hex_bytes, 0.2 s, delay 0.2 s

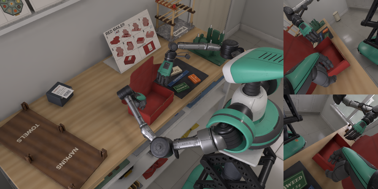R 155 1212 1295, 3 100 7, -45 7 -89, 26, tips 15 27 124, 21 67 126, 4 67 125, -13 68 122, -28 70 110. L -11 1214 1072, -3 100 -4, -63 -5 -77, 27, tips 15 -26 125, 21 -67 125, 4 -69 126, -13 -67 121, -27 -70 109. Base. Camera 1330, 0 71 70, 100 0 0

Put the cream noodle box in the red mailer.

800800800800800800BA08008008008008008008008008008008008008008008008138007FA800800800BA6800800800800800800800800800800800800800800800800800800
